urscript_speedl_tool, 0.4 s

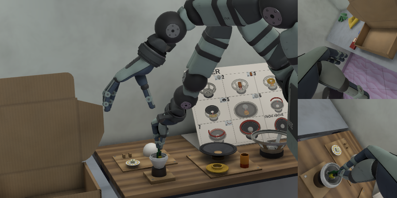R 15 537 1437, -8 100 -1, -56 -4 83, 0, tips 12 33 105, 14 43 105, 5 37 56, -9 35 49. L -53 309 1091, 0 100 0, 100 0 -3, 81, tips 13 10 103, 18 -89 104, 3 -89 105, -11 -90 102. Base. Camera 645, -1 26 97, 100 3 0

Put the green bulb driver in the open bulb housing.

speedl(in_tool([0.006, -0.001, 0.020, -0.01, -0.08, -0.01]), a=5) # right
rq_move(255) # right
set_thumb([0.000, 0.000, 0.000]) # right
set_index([0.000, 0.000, 0.000]) # right
set_middle([0.000, 0.001, -0.003]) # right
set_ring([0.000, 0.000, 0.000]) # right
speedl(in_tool([-0.001, -0.001, 0.000, 0.00, 0.00, 0.00]), a=5) # left
rq_move(0) # left
set_thumb([0.000, 0.000, 0.000]) # left
set_index([0.000, 0.000, 0.000]) # left
set_middle([0.000, 0.000, 0.000]) # left
set_ring([0.000, 0.000, 0.000]) # left
set_base([0.000, 0.000, 0.000])
